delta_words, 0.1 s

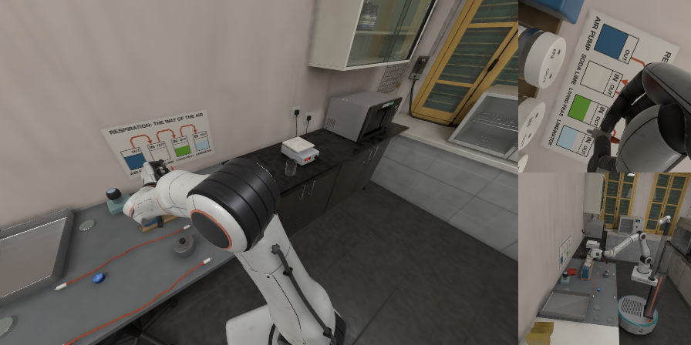R -373 480 615, 35 27 90, -93 -4 37, 0, tips 26 51 154, 26 79 157, 9 64 88, -14 62 79, -31 60 71. Base. Camera 719, 0 62 79, 100 0 0

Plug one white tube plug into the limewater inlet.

R right 0 tipaway 0 open 1t500508496i501492496m500501500r499500500l501500500 B500500500
